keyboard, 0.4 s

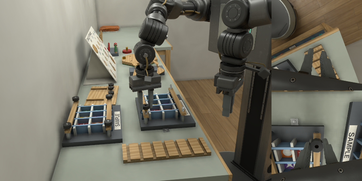R 21 446 908, 0 100 0, -95 0 -31, 27. L 268 382 722, 0 100 0, -58 0 -81, 17. Base. Camera 1304, -1 39 92, 100 4 0

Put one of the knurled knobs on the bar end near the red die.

R> a1 f8 w1 x10
